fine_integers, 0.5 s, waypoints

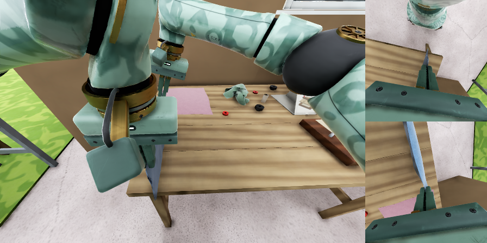R 611 46 161, -1 26 -97, 1 97 26, 2. L 370 54 160, 0 1 -100, 0 100 1, 2. Base. Head -3 41. Camera 246 -4 361, 75 -4 -66, -5 -100 0
61133,4616,16084,-116,-31080,-4074,223,37015,5398,15997,75,31389,194,228,0,0,0,-499,7208

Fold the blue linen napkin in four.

61035,2197,12779,-94,-31083,-4052,474,36927,3131,12833,12,31440,1290,521,-2,25,-1,-455,7204
